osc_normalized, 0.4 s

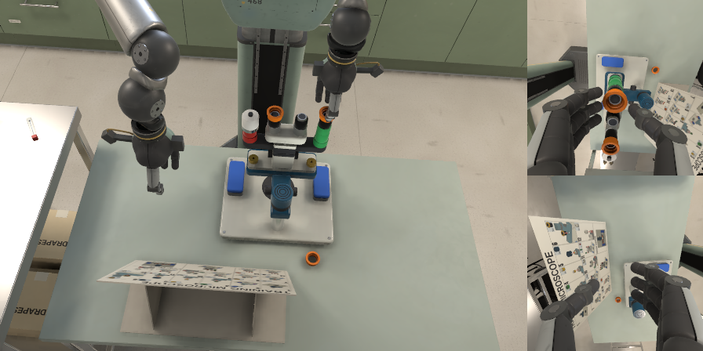R 603 -226 388, 1 0 -100, -100 0 -1, 45, tips 0 -32 145, 23 31 146, 0 31 146, -23 31 147. L 394 134 402, -1 0 -100, 100 -1 -1, 37, tips 0 29 145, 23 -27 146, 0 -26 147, -23 -27 146. Base. Camera 1100 -31 1182, -54 2 -84, -4 100 5

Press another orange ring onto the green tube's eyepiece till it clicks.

[-0.002, 0.001, 0.001, 0.000, 0.000, 0.000, 0.28, 0.000, 0.000, 0.000, 0.000, 0.000, 0.000, 0.000, 0.000, 0.000, 0.000, 0.000, 0.000, 0.000, 0.000, 0.000, 0.000, 0.000, 0.000, 0.62, 0.000, -0.010, -0.003, 0.000, 0.016, 0.003, 0.000, 0.016, 0.000, 0.000, 0.011, 0.003, 0.000, 0.000, 0.000]
